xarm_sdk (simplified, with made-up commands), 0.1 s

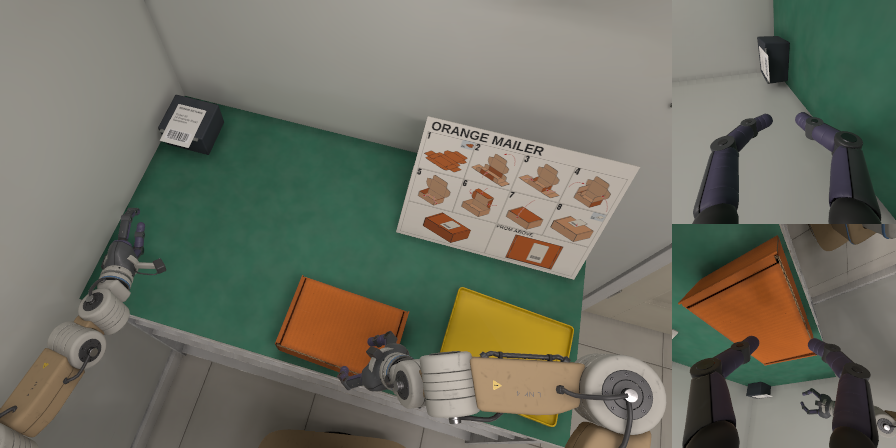R 372 -24 943, 26 37 -89, -78 63 3, 58, tips 0 -38 146, 0 36 147. L 619 476 914, 93 11 -34, -34 0 -94, 26, tips 0 22 146, 0 -21 147. Base. Camera 214 6 1896, 41 4 -91, 10 -100 0
right.set_servo_cartesian([372.3, -24.4, 943.0, 178.0, 26.8, -129.9])
right.set_gripper_position(388)
right.move_thumb(0.0, -37.6, 146.0)
right.move_index(0.0, 36.5, 146.8)
left.set_servo_cartesian([618.5, 476.2, 914.4, -110.1, 2.1, -84.2])
left.set_gripper_position(177)
left.move_thumb(0.0, 21.6, 146.1)
left.move_index(0.0, -21.2, 146.6)
base.move(0.0, 0.0, 0.0)

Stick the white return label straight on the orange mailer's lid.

right.set_servo_cartesian([371.8, -24.8, 943.1, 178.0, 26.8, -129.9])
right.move_thumb(0.0, -37.7, 146.0)
right.move_index(0.0, 36.2, 146.7)
left.set_servo_cartesian([617.9, 475.8, 915.0, -110.1, 2.1, -84.2])
left.set_gripper_position(178)
left.move_thumb(0.0, 21.4, 145.7)
left.move_index(0.0, -21.2, 147.0)
base.move(1.5, 1.4, -0.3)
